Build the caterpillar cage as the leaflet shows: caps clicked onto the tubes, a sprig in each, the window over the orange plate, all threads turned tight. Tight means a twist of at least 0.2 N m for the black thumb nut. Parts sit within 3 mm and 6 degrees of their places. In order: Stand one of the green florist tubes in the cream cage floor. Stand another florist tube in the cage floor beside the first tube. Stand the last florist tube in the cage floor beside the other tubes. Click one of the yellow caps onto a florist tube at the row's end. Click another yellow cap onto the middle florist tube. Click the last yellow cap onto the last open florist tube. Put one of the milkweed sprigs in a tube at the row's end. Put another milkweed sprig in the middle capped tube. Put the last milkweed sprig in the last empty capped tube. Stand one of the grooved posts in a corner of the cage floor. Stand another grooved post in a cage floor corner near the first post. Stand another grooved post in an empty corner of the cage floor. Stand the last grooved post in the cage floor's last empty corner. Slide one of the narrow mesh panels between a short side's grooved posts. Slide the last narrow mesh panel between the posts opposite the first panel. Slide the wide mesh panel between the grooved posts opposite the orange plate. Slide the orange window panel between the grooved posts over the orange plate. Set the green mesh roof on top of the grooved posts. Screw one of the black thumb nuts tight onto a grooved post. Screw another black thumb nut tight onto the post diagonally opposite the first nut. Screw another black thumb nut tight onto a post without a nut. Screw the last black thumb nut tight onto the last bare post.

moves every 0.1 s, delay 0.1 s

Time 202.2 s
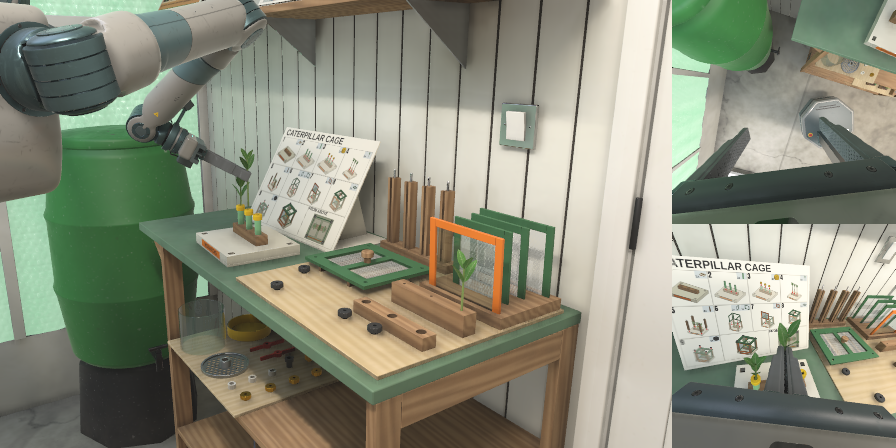C515 R446568607583551524527500404002e449479564 L306532623500600500586500449128e228492606

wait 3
R501499498
hold
hold
R501500498
R501502497
R501504497
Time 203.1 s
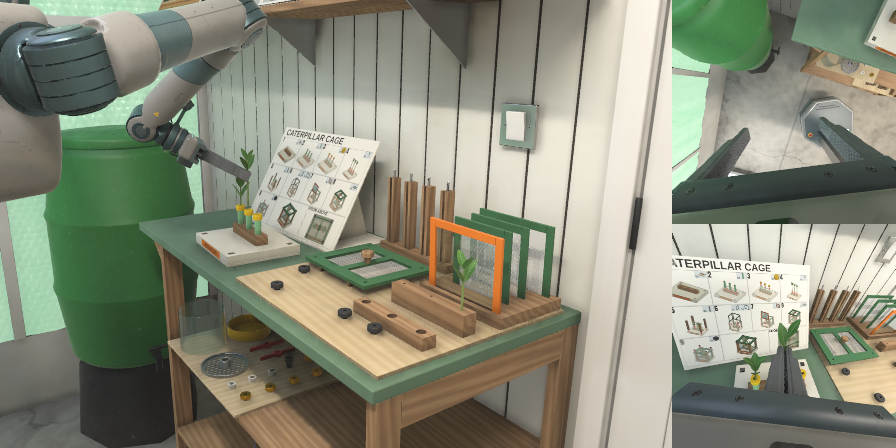C515 R446568607583551523527500404002e449479563 L306532623500600500586500449128e228492606

R501505498
R501506498
R501507499
R500507498
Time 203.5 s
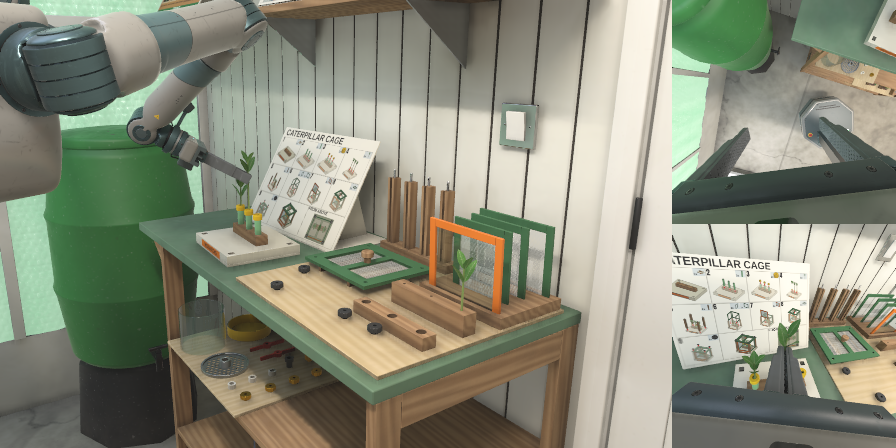C515 R446570607583551523527500404002e449480564 L306532623500600500586500449128e228492606

R500506499
hold
hold
hold
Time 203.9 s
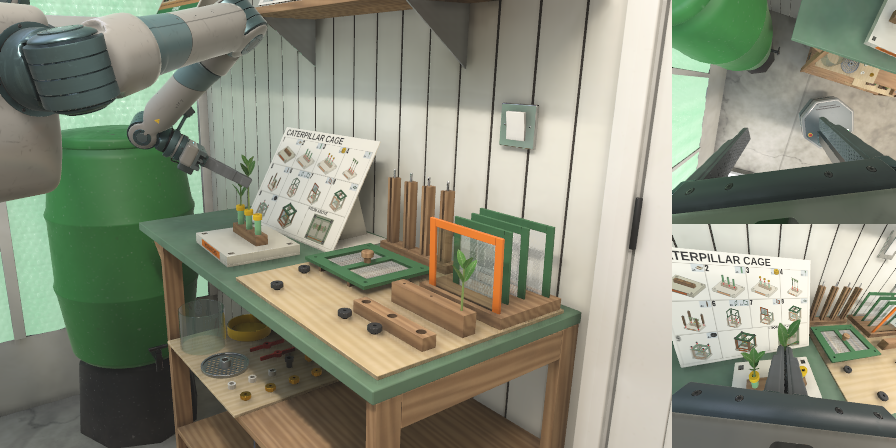C515 R446572607583551523527500404002e449482564 L306532623500600500586500449128e228492606

hold
R501507498
R501516498
R501524498
R500528499
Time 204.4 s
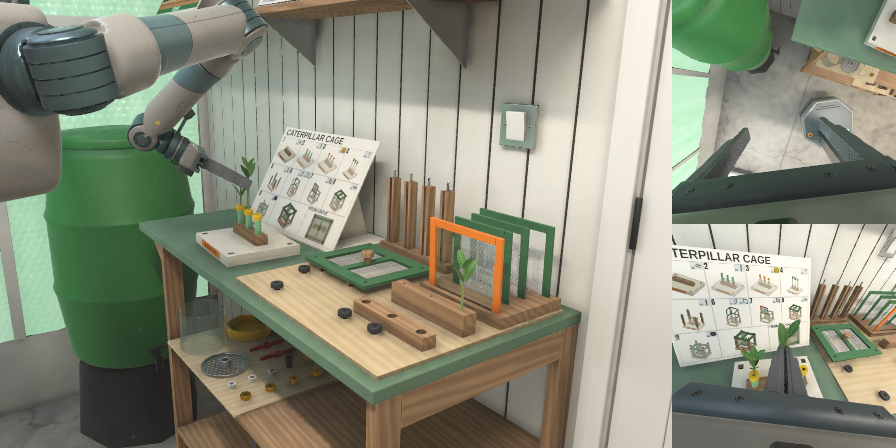C515 R447575607583551523527500404002e449485565 L306532623500600500586500449128e228492606

R500528499
R500525499
R500517498
hold
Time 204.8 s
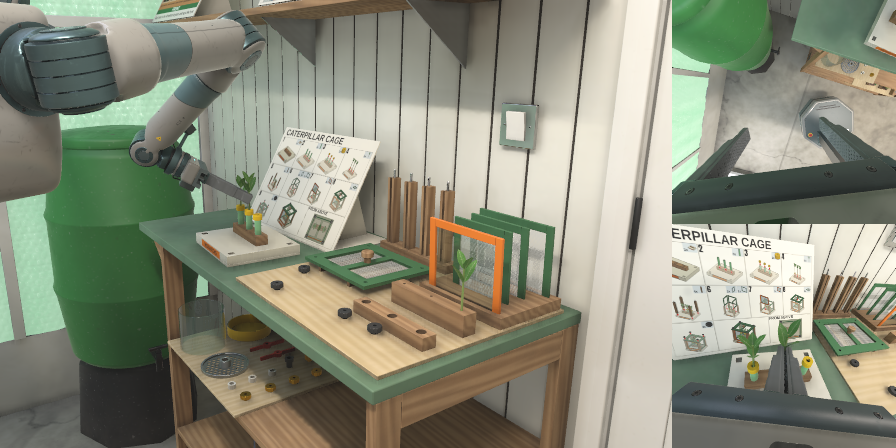C515 R446584607583551523527500404002e447492567 L306532623500600500586500449128e228492606

hold
hold
hold
R500499499500500500518
hold
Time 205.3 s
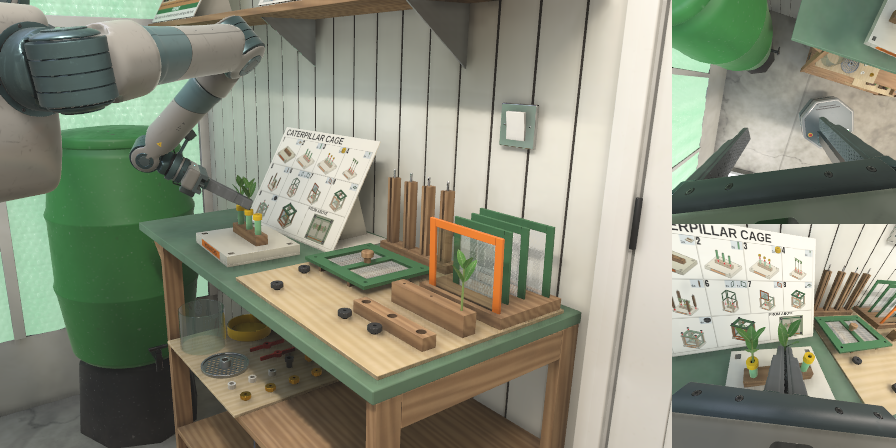C515 R446585607583551523527500404002e447492567 L306532623500600500586500449128e228492606

hold
hold
hold
hold
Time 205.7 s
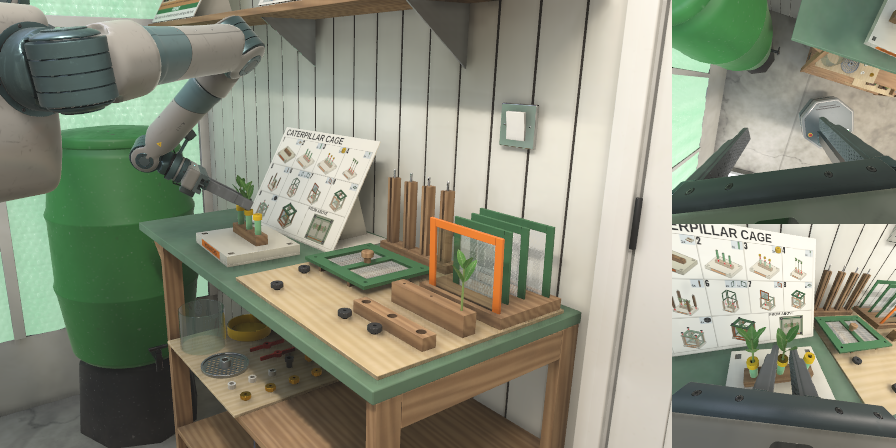C515 R446585607583551523527500404020e447492567 L306532623500600500586500449128e228492606

hold
hold
R491493496
R481487493
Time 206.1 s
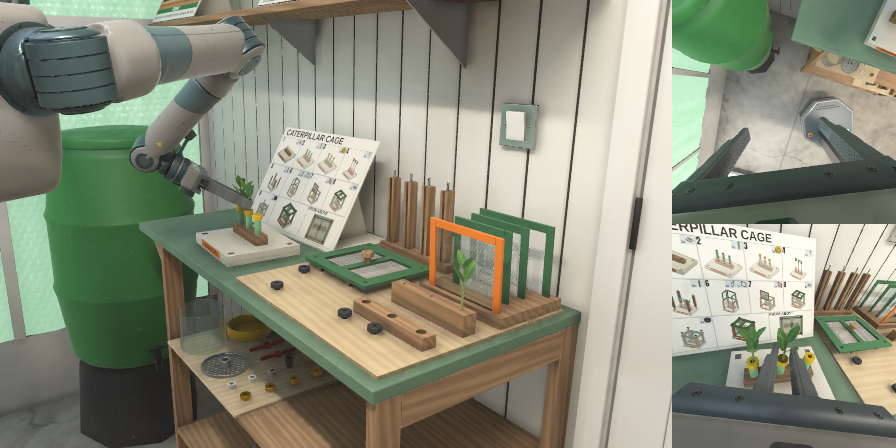C515 R446585607583551523527500404020e447492567 L306532623500600500586500449128e228492606

R473481489
R472481485500501501500
R480484478500502502500
R492488470500505504506
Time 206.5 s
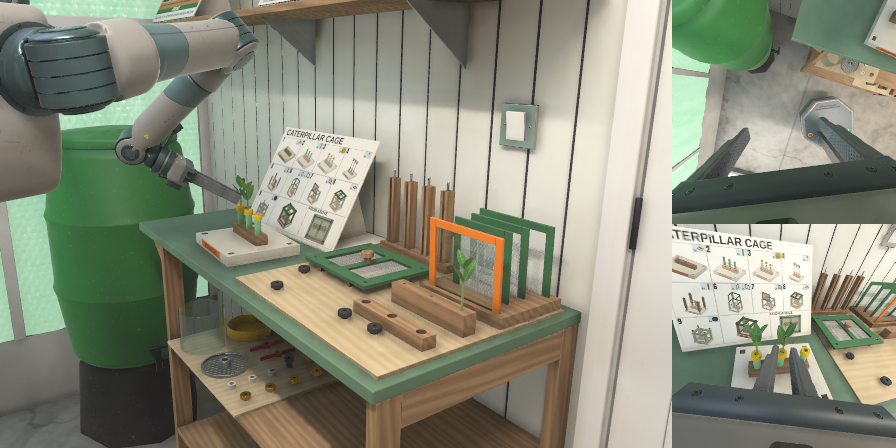C515 R437580603583552523527500404020e443489568 L306532623500600500586500449128e228492606

R509493458499508506500e515480491
R524497448499511508500e526477485
R537499441499513508500
R546499439499515508500
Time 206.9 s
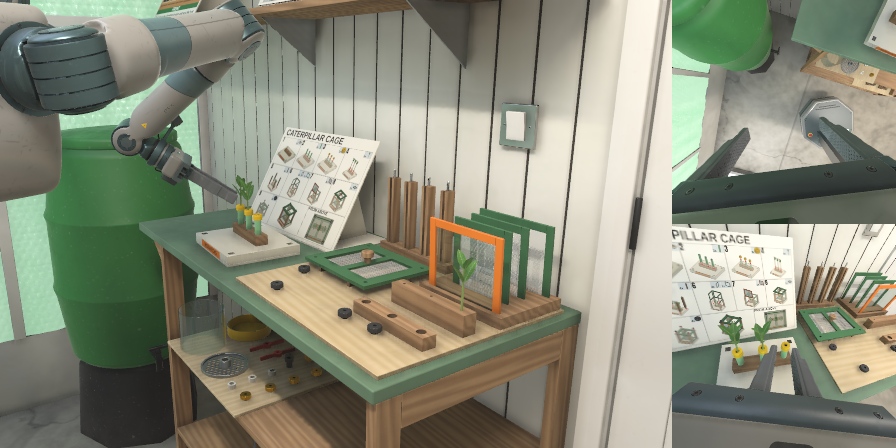C515 R443578589580558515517501402026e451483564 L306532623500600500586500449128e228492606

R552499440499516508500
R555498443499517508500
R556497445499517507500
R556497445499517506500
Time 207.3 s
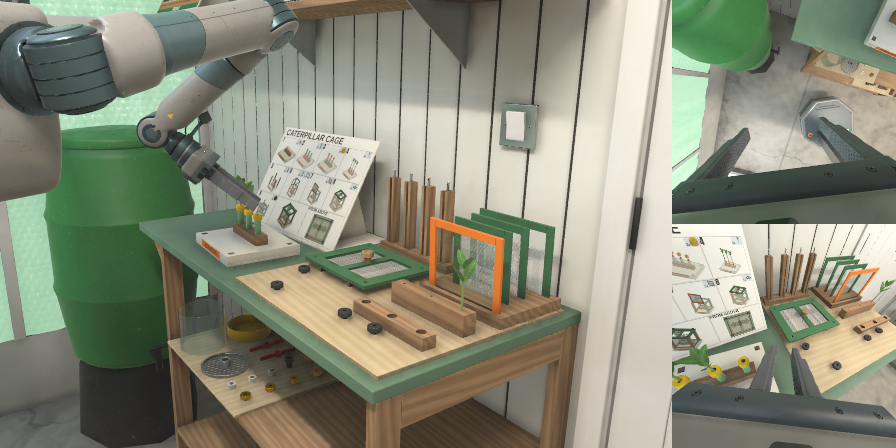C515 R460578571576565501500501400026e471479551 L306532623500600500586500449128e228492606

R557496446498516506500e560497440
R557496447498516506500e556497436
R557497447498516505500e552497434
R557497446498517504500e545495433
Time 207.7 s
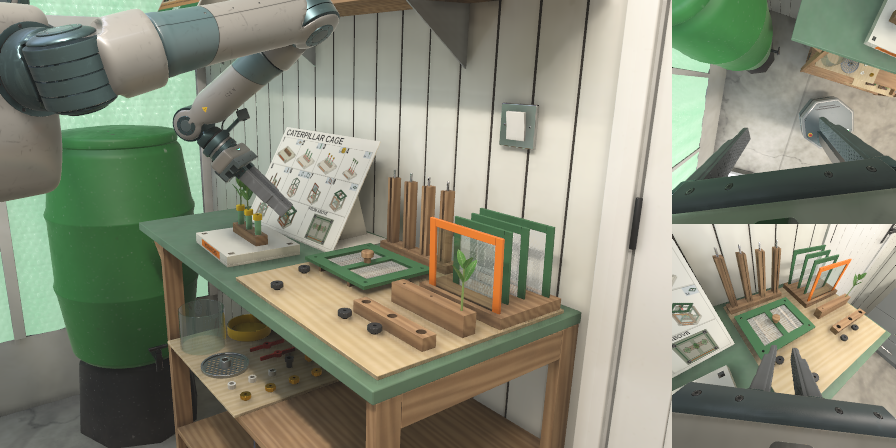C515 R478577554570570486482499402026e490478530 L306532623500600500586500449128e228492606

R556498446497517503500e539496435
R556498446497517502500e534498435
R556499446497516500500e531505435
R556500445496516498500e527510438
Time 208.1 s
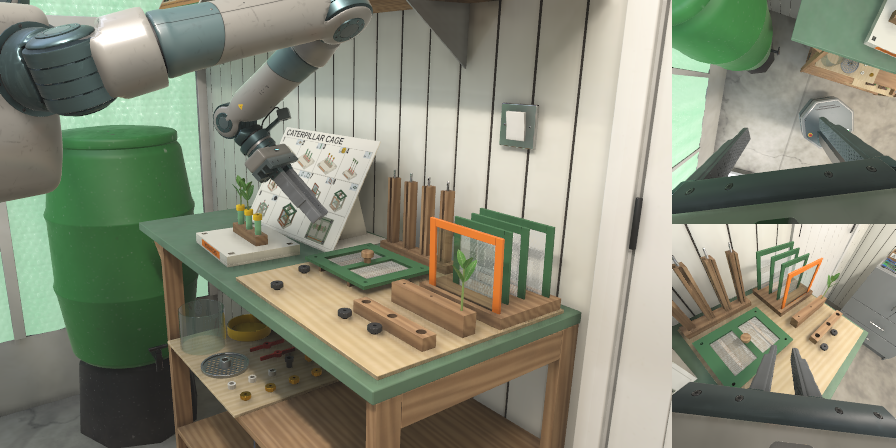C515 R497576537564571471464495407026e502477509 L306532623500600500586500449128e228492606

R556502445495516495500e525520441
R556502445495515493500e520524446
R556504445495514490500
R555506444494513488500
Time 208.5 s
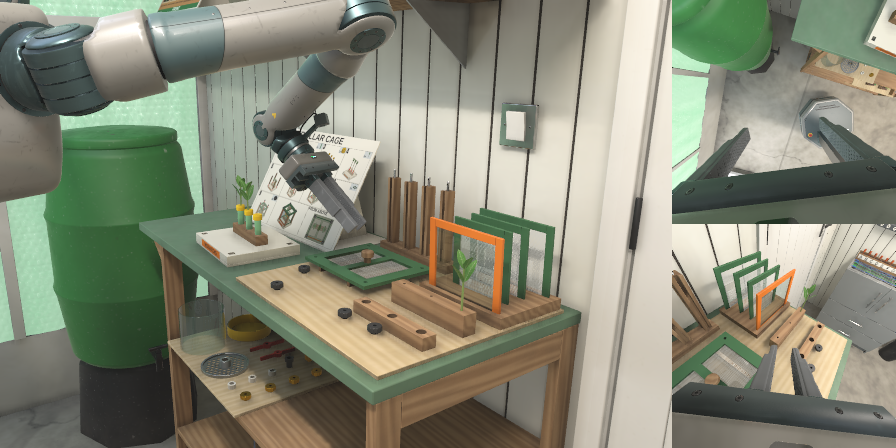C515 R515577520562566457448493415026e509483490 L306532623500600500586500449128e228492606

R554509445494512486500e510524463
R554511447495510486500e508530464
R551514450496508487500e507535461
R546515455497505489500e505532464
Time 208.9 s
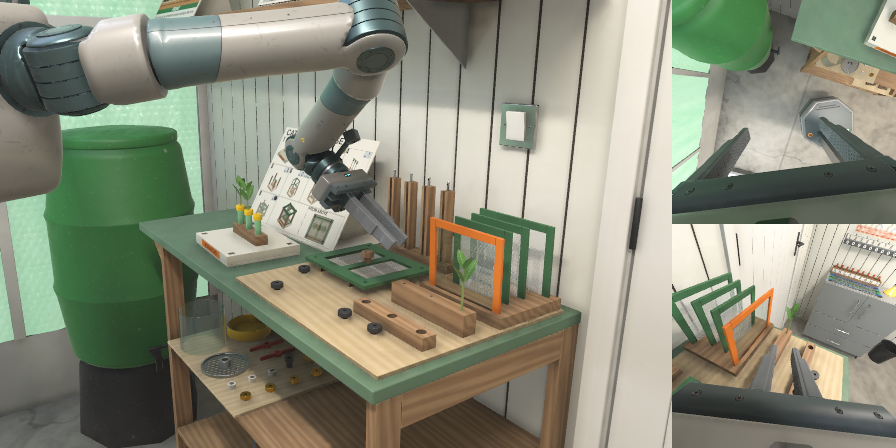C515 R532581503564554445437497422026e512492477 L306532623500600500586500449128e228492606

R537515463498503492500e503528469
R530513471e502522474 Le501498501
R523513478499500497500e501516479
R519511482499500498500e500515484
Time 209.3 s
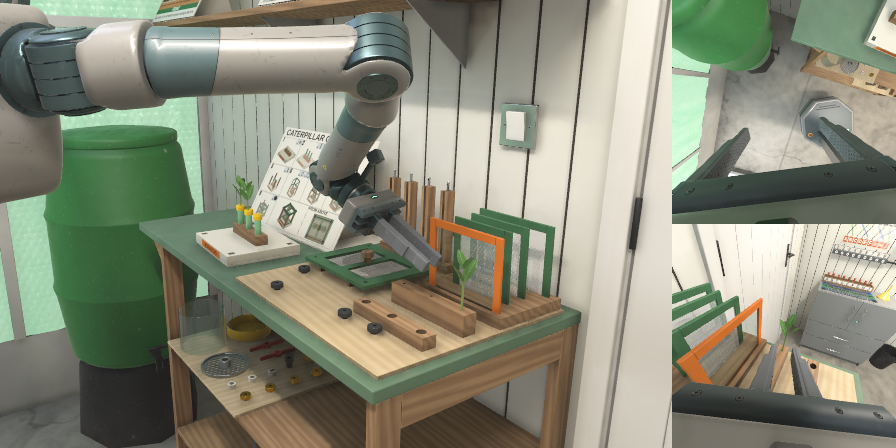C515 R544586492566548442434499425026e513499466 L306531622500600500586500449128e228492606

R512507488e500511490
R507503493500500499500
hold
hold
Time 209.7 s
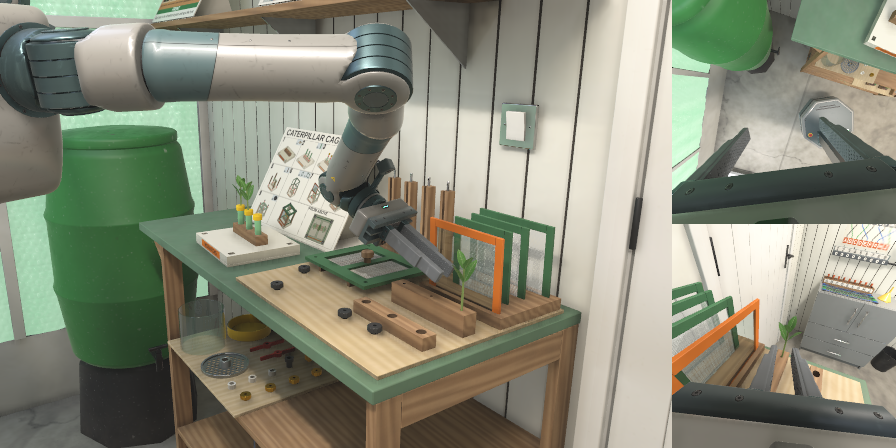C515 R547588489566547442434500425026e513502463 L306531623500600500586500449128e228492606

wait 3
R498500500
hold
hold
R499499500
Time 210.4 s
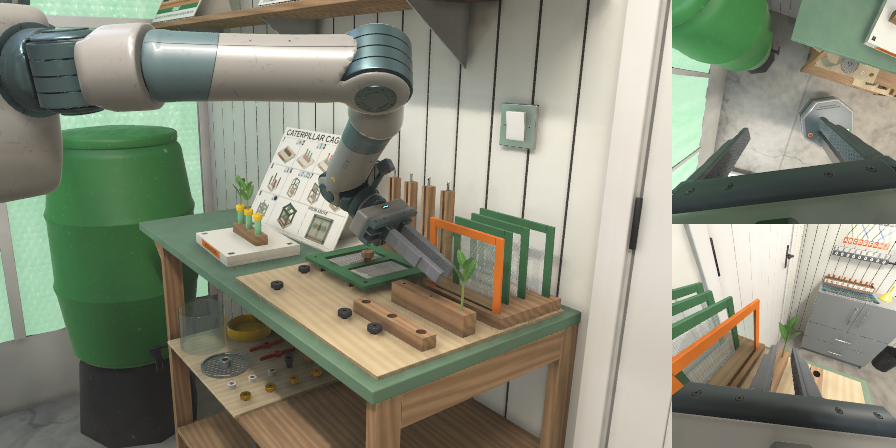C515 R547588490566547442434500425026e513502463 L306532623500600500586500449128e228492606

hold
hold
R504502495
R509506491e500507492 Le501499501
R515509485e499510485
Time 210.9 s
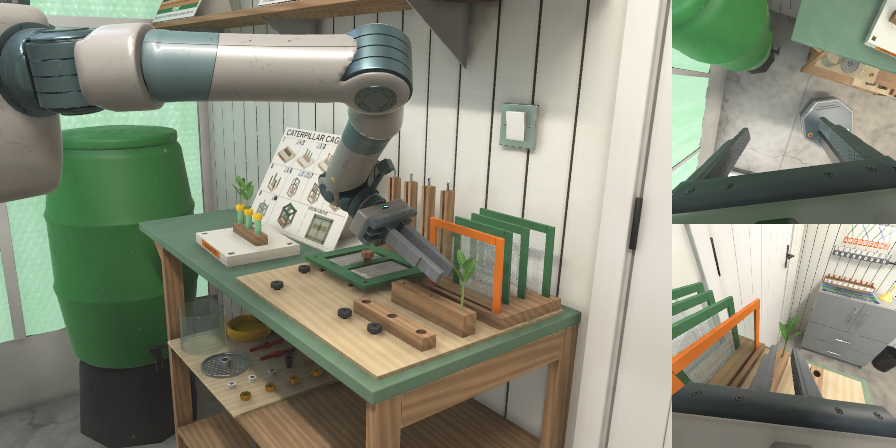C515 R548588489566547442434500425026e513503463 L306532623500600500586500449128e228492606

R517511483e499510485
R517511483e499508487 Le502501502
R514509487
R509505491
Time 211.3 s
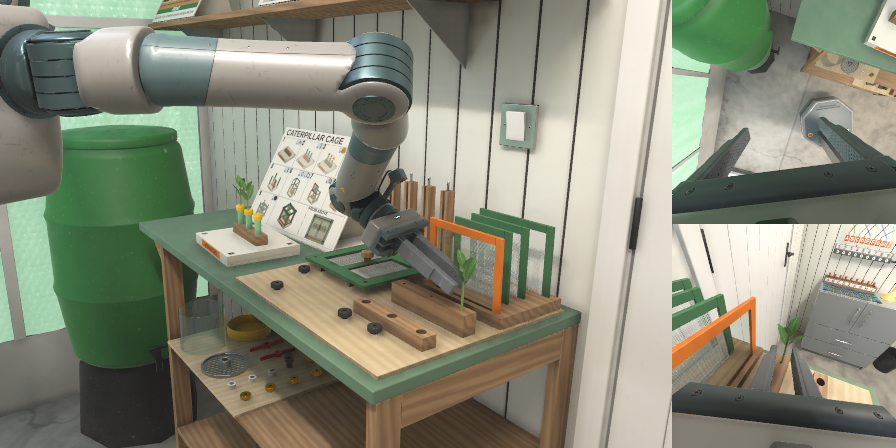C515 R553592484566547442434500425026e513506458 L306531622500600500586500449128e228493606

R504503495
R501500498
R500499499500500500474
hold
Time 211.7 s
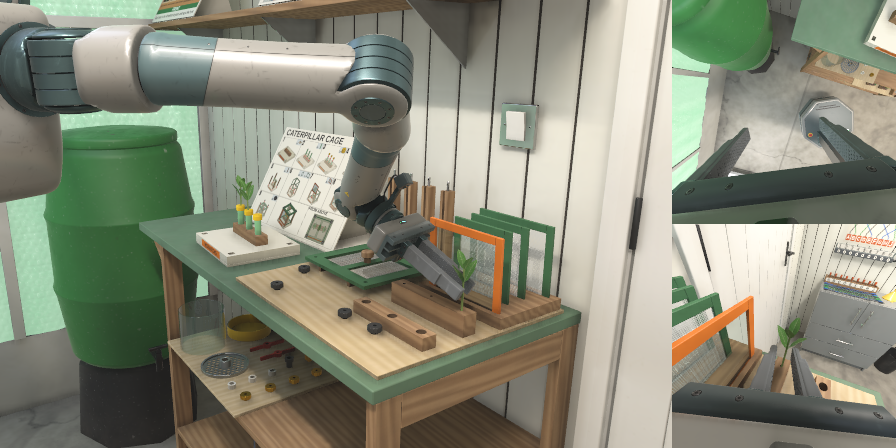C515 R554593483566547442434500425012e513506457 L306532623500600500586500449128e228493606

hold
hold
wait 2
R499492500
R499485500
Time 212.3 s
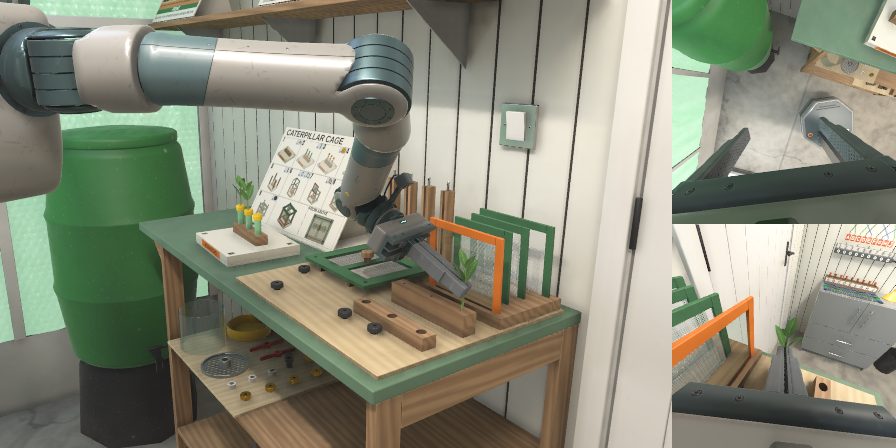C515 R554593483566547442434500425002e513506457 L306532623500600500586500449128e228493606

R499479499
R499477499
R499476499
R499475500
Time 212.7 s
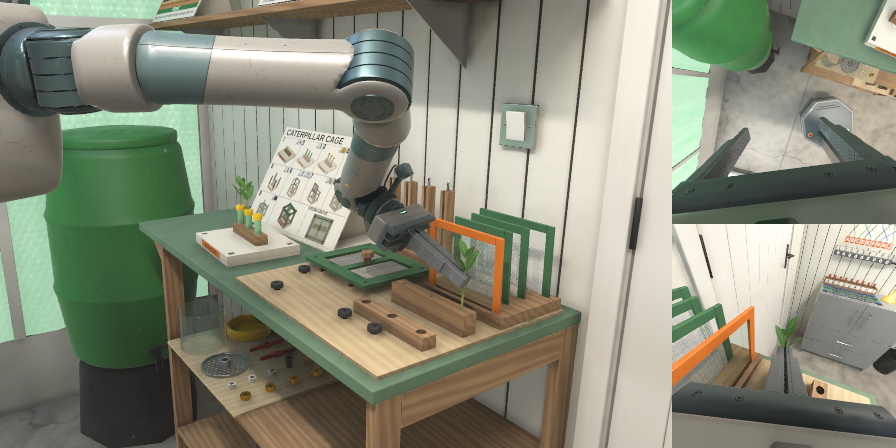C515 R554587483566547442434500425002e512503453 L306532623500600500586500449128e228493606

R497471503501499500500
R492470507501498501500
R483471517502496503500
R473477528503493505500
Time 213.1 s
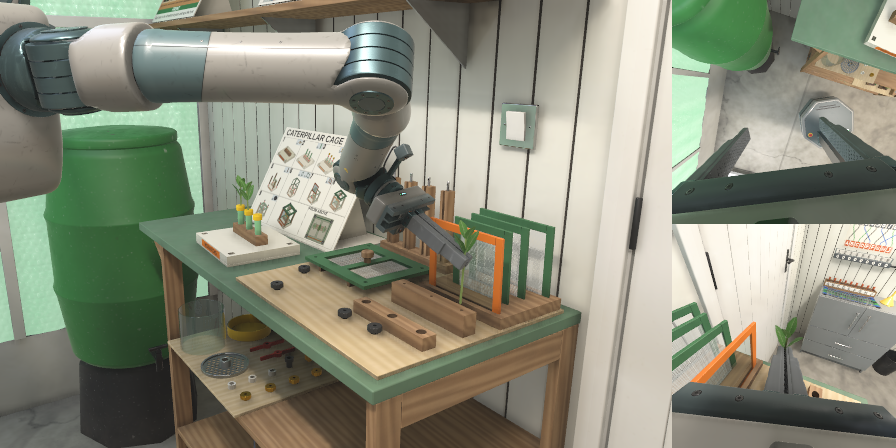C515 R553578485567548443435500424002e512501450 L306532623500600500586500449128e228493606

R463483541504490507500e502489518
R456489549505488508500e503488527 Le500498500
R452492554504487507500
R450494555504486506500
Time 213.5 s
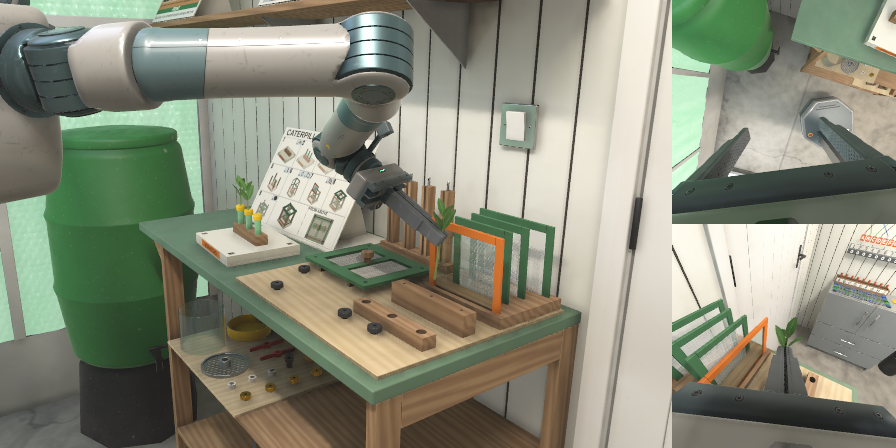C515 R542573498569555453444499417002e512497456 L306532623500600500586500449128e228492606

R449495555503486504500
R449495555503485503500
R450494555502485502500
R450494555502485501500e495494563
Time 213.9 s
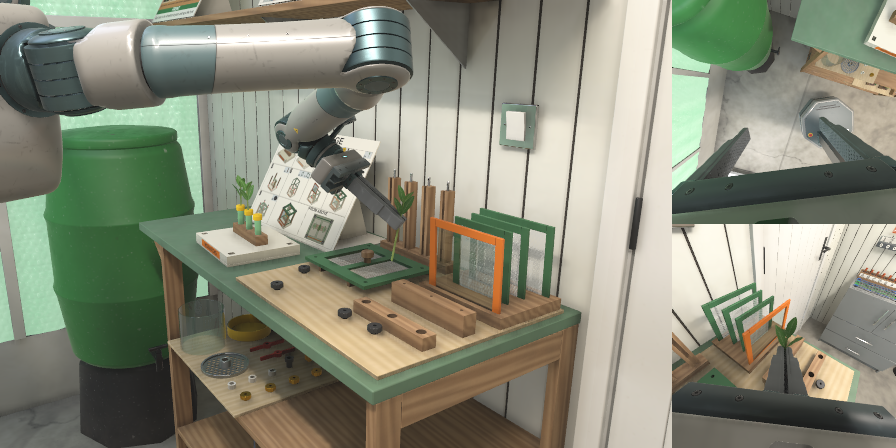C515 R525571516573560467459500409002e513495472 L306532623500600500586500449128e228492606

R450494556501486500500e491486572
R449495556501486499500e486482577
R449494556501486498500e480478580
R449495555501485498500e472477581
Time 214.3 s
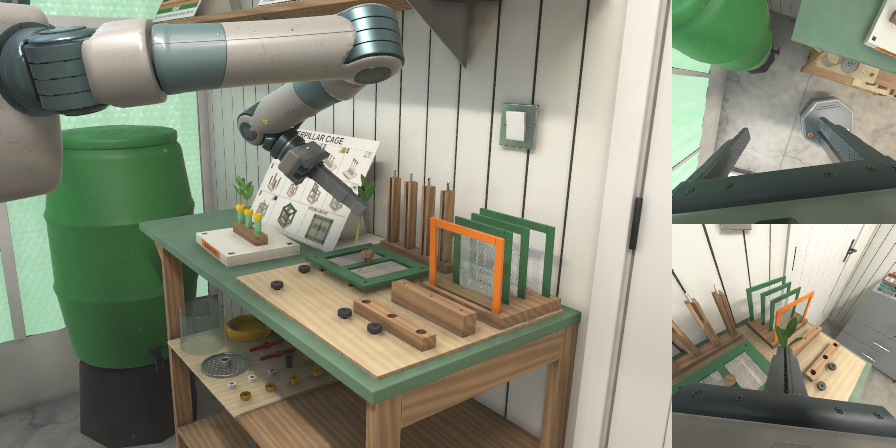C515 R509569534577560480474501403002e509491496 L306532623500600500586500449128e228492606

R449494555501485497500e464473583
R450495554500485497500e460477579
R449495555500486497500e454478577
R450496555500486497500e451481571
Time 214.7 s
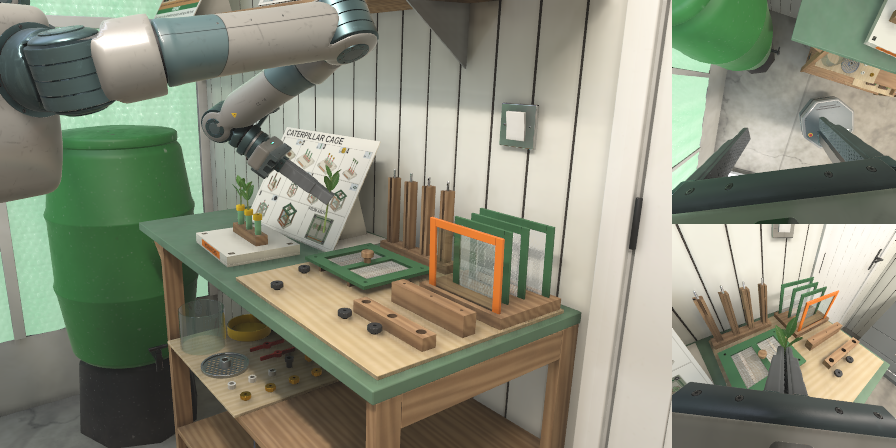C515 R493568552582557494491502400002e497483522 L306532623500600500586500449128e228492606

R450495555500486496500e449484566
R450494555500485495500e442481563
R450493554501486495500e439485558
R450492554501486494500
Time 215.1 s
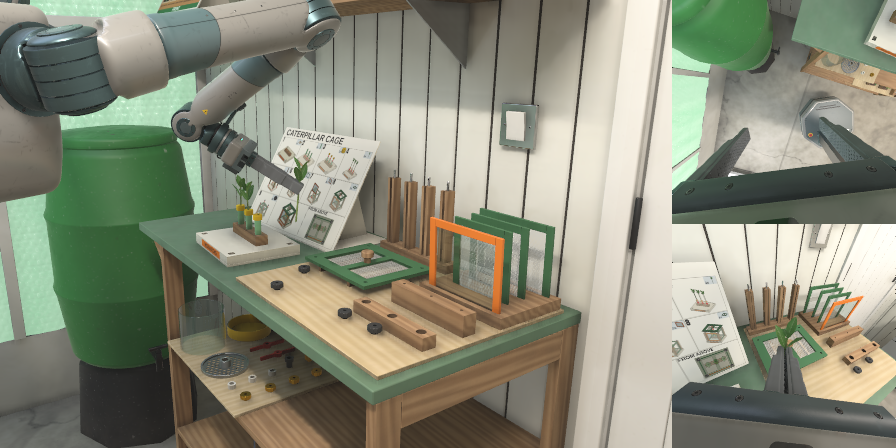C515 R476566570585553506506502400002e479477543 L306532623500600500586500449128e228492606

R452493551500487494500
R455493548500488494500e441490540
R462496540500490495500e445490533
R470499532500492495500
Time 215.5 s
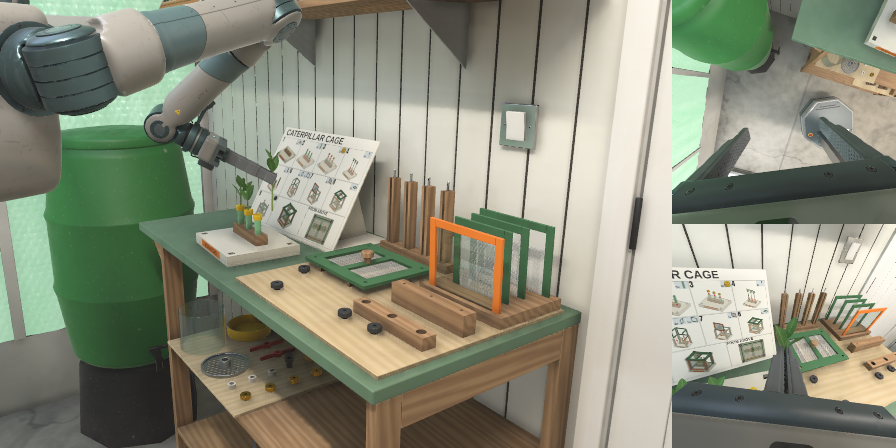C515 R461564587586547518520501402002e460474557 L306532623500600500586500449128e228492606

R478507522500494497500
R486512514500496498500
R493511507
hold
